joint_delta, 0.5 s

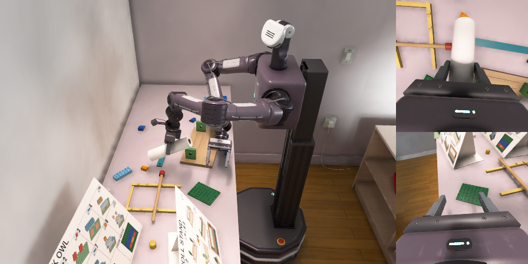R joints 78 17 -116 115 -2 -24 -103, 317 207 122, 14 85 -51, 99 -17 0, 80. L joints 108 29 -117 93 -66 6 -28, 552 133 150, 17 -1 -98, -4 -100 1, 57. Torso joints 699. Base. Camera 338 1364 1177, 5 -80 -60, -100 -5 -1

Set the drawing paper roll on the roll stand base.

L497515513550560531337496 B500500500
